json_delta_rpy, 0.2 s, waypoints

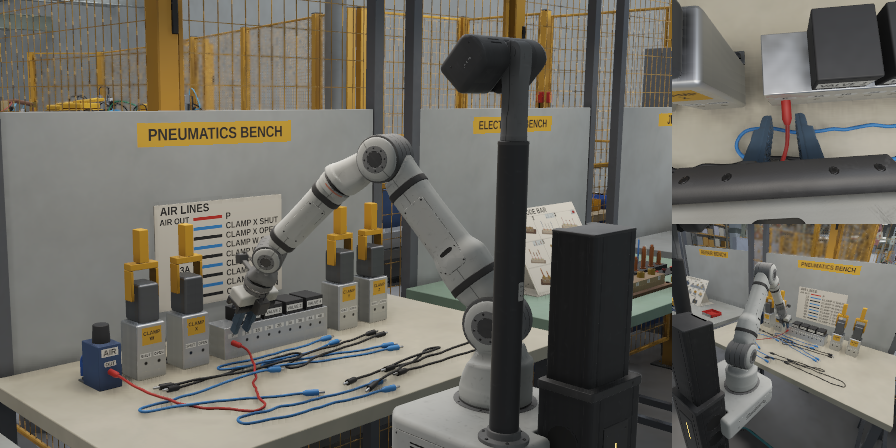R 690 175 88, 50 2 -86, 5 -100 1, 24. Base. Camera -955 1321 633, 74 -65 -15, -66 -75 0

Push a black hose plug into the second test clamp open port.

{"arm": {"position": {"x": -9.9, "y": 18.7, "z": 19.3}, "rotation": {"roll": 0.0, "pitch": 0.0, "yaw": 6.3}}, "base": {"forward": 0.2, "left": 0.0, "turn_left": 0.0}}
